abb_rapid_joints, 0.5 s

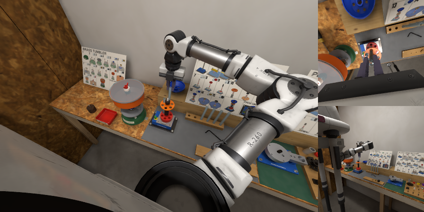R joints 38 107 -83 106 108 -92 69, 688 143 271, 0 0 -100, 2 -100 0, 14. Torso joints 665. Base. Camera 242 29 670, 60 24 -77, 37 -93 0
MoveAbsJ [37.8,106.6,-82.7,106.4,107.7,-92.2,69.0], vmax, fine, tool0;
g_MoveTo 14.2;
Set_torso [664.6];
Set_base [0.0,0.0,0.0];

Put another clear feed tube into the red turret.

MoveAbsJ [37.8,102.0,-87.4,109.1,102.0,-88.4,70.4], vmax, fine, tool0;
g_MoveTo 9.4;
Set_base [0.0,0.1,0.0];
